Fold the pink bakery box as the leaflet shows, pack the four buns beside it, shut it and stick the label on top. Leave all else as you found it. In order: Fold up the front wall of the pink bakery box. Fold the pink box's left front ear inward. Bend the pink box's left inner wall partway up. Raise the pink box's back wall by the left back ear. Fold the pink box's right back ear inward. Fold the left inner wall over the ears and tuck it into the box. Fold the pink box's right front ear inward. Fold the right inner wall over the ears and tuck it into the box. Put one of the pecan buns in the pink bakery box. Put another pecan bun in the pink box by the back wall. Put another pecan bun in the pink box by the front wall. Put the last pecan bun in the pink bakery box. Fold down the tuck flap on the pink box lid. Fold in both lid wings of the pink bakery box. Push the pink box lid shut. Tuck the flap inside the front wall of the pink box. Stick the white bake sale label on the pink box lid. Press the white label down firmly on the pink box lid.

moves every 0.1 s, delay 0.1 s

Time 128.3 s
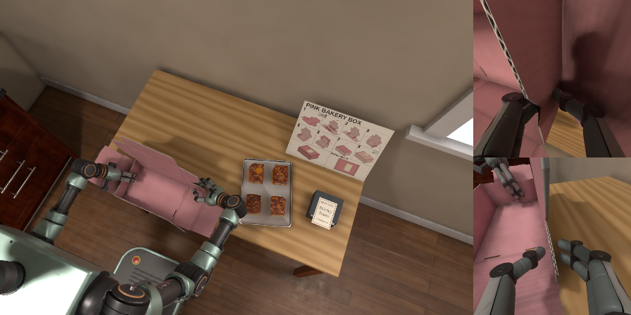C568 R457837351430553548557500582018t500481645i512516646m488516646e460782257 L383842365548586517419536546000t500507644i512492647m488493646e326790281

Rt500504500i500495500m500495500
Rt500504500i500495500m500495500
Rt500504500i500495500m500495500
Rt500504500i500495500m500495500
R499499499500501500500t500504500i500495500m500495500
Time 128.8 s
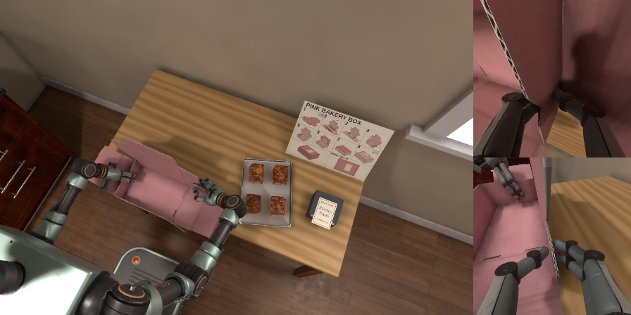C568 R457837351430553548557500582005t500487645i512509647m488510647e460782257 L383842365548586517419536546000t500508644i512492647m488493646e326790281

R497499496500507500500t500504500m500499500
R494500493500512500500t500504498i500497498m500496498
R492500491500515500500t500512493i500491495m500489494
R492500491500515500500t500519489i500485492m500482491
R491499492500515500500t500520489i500484492m500482491
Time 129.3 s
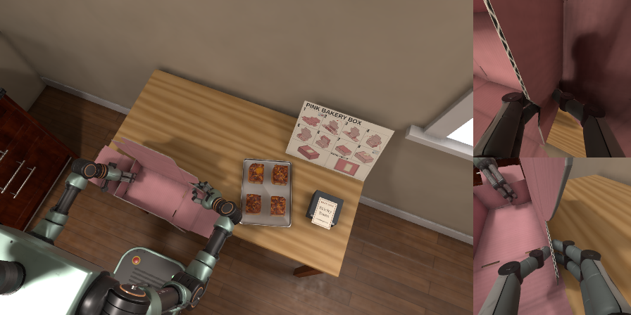C568 R456837349439553558569500573000t500491645i512505646m488508647e456785247 L383842365548586517419536546000t500508644i512492647m488493646e326790281

R491499493500516500500m500482491 Li500513493m500516492
R490499494500516500500
R489500495500515500500
R489500497501515500500
R489500497501515501500
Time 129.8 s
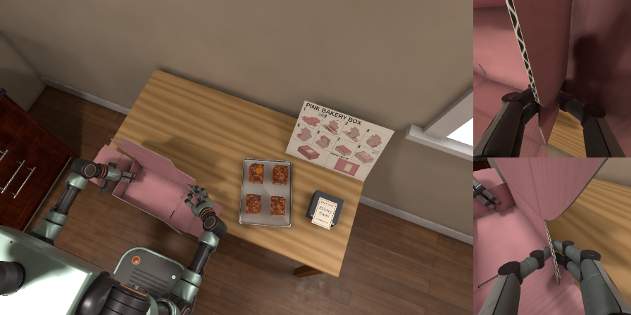C568 R452837346458554573586500550000t500492644i512505646m488507646e446788232 L383842365548586517419536546000t500508644i512492647m488494646e326790281

R489499497500515501500
R489499498500515500500
R492501499500510500500
hold
hold
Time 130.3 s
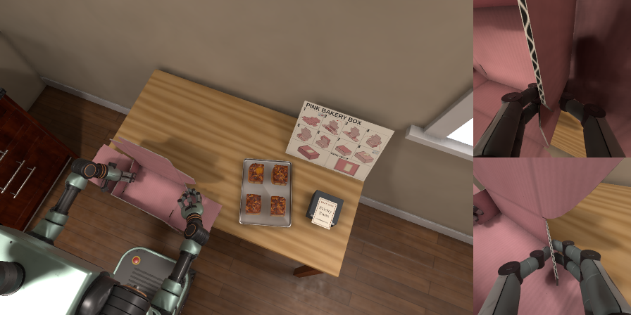C568 R448837344477553582596500527000t500492644i512505646m488507646e433789225 L383842365548586517419536546000t500508644i512492647m488494646e326790281

hold
L500499500500500500500
hold
hold
hold
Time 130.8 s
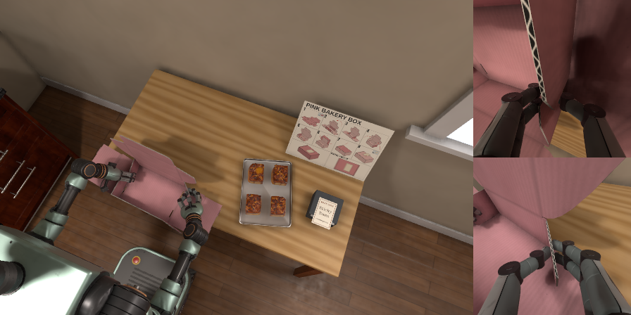C568 R448837345477553582596500527000t500492644i512505646m488507646e432789225 L383842365548586517419536546000t500508644i512492647m488494646e326789281

L499499499500500500500
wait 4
Lt500496499i500507496m500507497
Lt500501500i500501500m500501500
Lt500502500i500499500m500499500
L500500500t500503500i500498500m500497500
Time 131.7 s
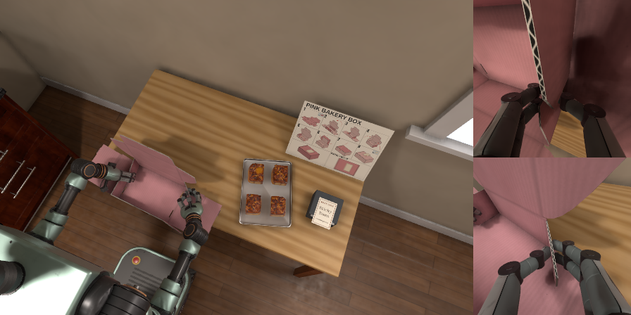C568 R448837345477553582596500527000t500492644i512505646m488507646e432789225 L383842365547586517419535546000t500509644i512491647m488493647e326789281

Lt500504500i500497499m500496499
Lt500509500i500491499m500490499
Lt500516501i500485500m500484500
Li500487500
Lt500508501i500492500
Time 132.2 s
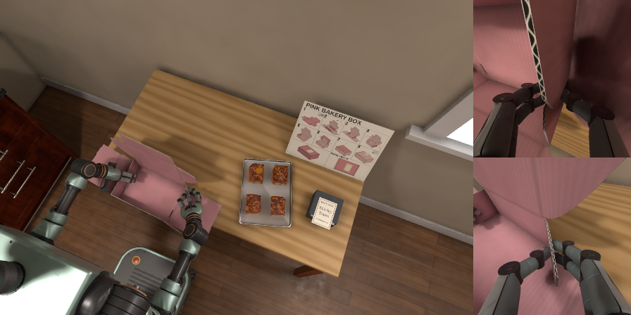C568 R448837345477553582596500527000t500492644i512505646m488507646e432789225 L383842365548586517419536546024t500522645i512480647m488481646e326790281

hold
hold
hold
L496491498
L491478496499501500500
L487467494
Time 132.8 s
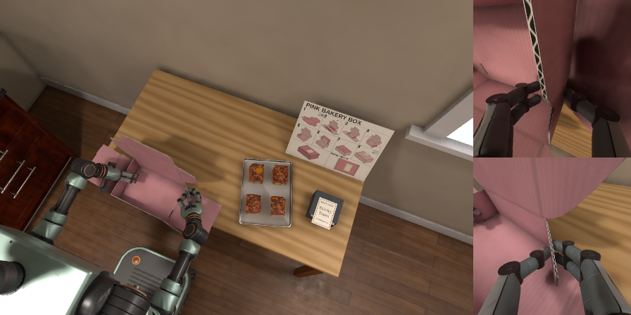C568 R448837345477553582596500527000t500492644i512505646m488507646e432789225 L382841365548586517419536546035t500526646i512475647m488475646e325790281

L487462492
L482460496
L473458503499500499500
L465465511497501498500
L460478517494502496500
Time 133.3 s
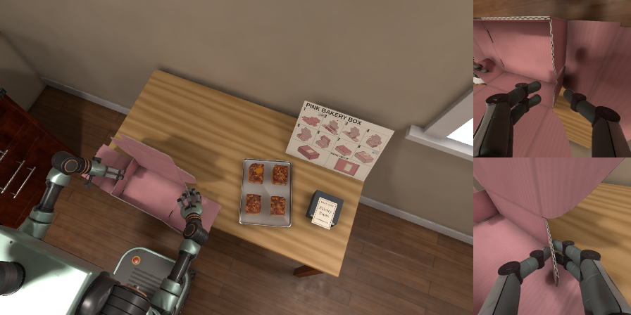C568 R448837345477553582596500527000t500492644i512505646m488507646e432789225 L373821363548586516419536546035t500526646i512475647m488475646e313789283

L459488520492502494500
L454492522491502492500
L452493524490503491500
L450499526488503491500
L453508524487503490500
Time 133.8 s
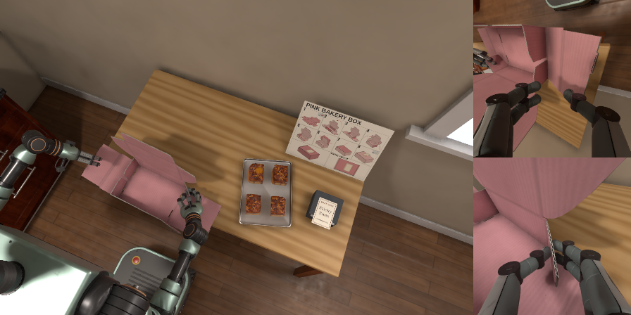C568 R448837345477553582596500527000t500492644i512505646m488506646e432789225 L350814374557582502426551543035t500526646i512475647m488475646e279774303

R500502499 L470525515487503491500
L488541507488503492500
L499545501490503493500
L501541499492503495500
L501538498492503496500
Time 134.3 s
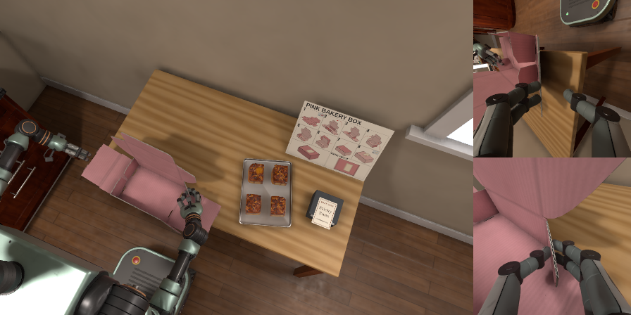C568 R448837345477553582596500527000t500492644i512505646m488506646e432789225 L336828381570569481438572533035t500526646i512475647m488475646e286772315

L501525498
L501510498498500500500
hold
hold
hold
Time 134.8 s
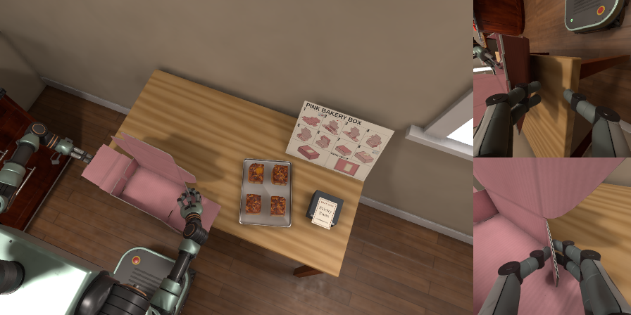C568 R448837345477553582596500527000t500492644i512505646m488506646e432789225 L337839381572564474442577528035t500526646i512475647m488475646e295773322

hold
hold
L500499498
hold
hold
hold
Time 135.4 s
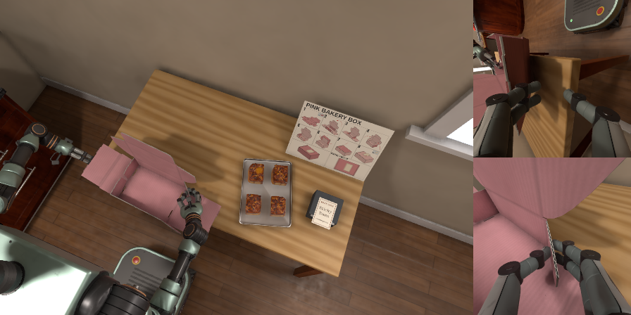C568 R448837345477553582596500527000t500492644i512505646m488506646e432789225 L337839381572564474442576528035t500526646i512475647m488475646e295773322

L508490496500502500500t500507500i500493500m500493500
L517481493500503500500t500508500i500492500m500492500
L525474490502502500500
L530470488504499501500
L533469486504499502500
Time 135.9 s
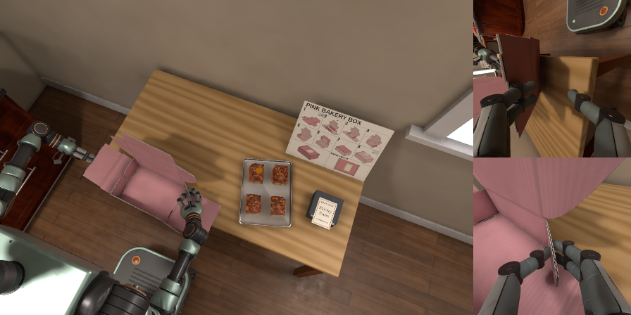C568 R448837345477553582596500527000t500492644i512505646m488506646e432789225 L344831378571565473442575531049t500534646i512468647m488468646e293775318

L534471485502499502500m500499500
L536474483500501504500
L537479481498502505500
L531487476497502505500
L524495472496502505500
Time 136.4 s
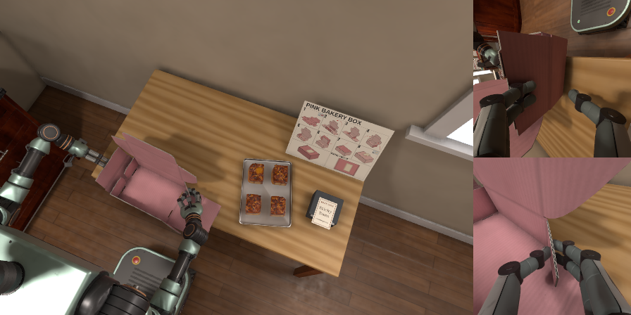C568 R448837345477553582596500527000t500492644i512505646m488506646e432789225 L363818369566571474437570533050t500534646i512467647m488467646e297780310

L525502478498502505500
L530508489502501507500
L530514494504501509500
L527519495505501511500
L517519496505500510500m500498501
